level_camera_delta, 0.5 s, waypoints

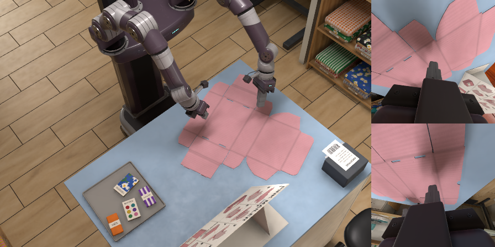R -28 1508 1039, 36 92 17, -81 22 55, 0. L 202 1501 1080, -10 91 -40, 35 -34 -87, 0. Base. Camera 1584, -6 83 55, 100 7 0

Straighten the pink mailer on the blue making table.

R530540472509531494501 L518544454492470508500 B500500500
